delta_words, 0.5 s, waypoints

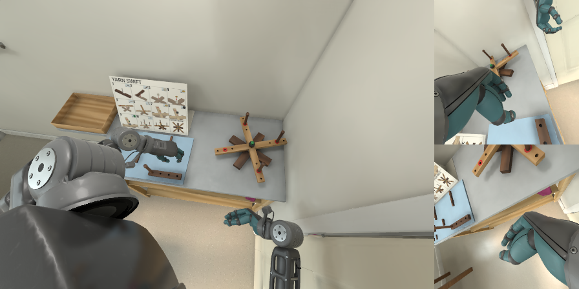R 41 706 49, -94 33 -12, 22 80 55, 10, tips 15 34 125, 21 59 125, 4 59 125, -12 60 122. L -191 671 283, 1 100 2, -99 2 -16, 29, tips 15 -25 124, 24 -69 125, 6 -69 125, -10 -40 66. Base. Head 61 62. Camera 878, 0 88 47, 100 0 0

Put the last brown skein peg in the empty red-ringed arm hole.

R right 0t500500499i500500500m500500500r500500500 L left 153 down 52 away 2 tipnear 1 ccw 3 tipleft 1t500500500i499500501m500499500r500500500 B500500500
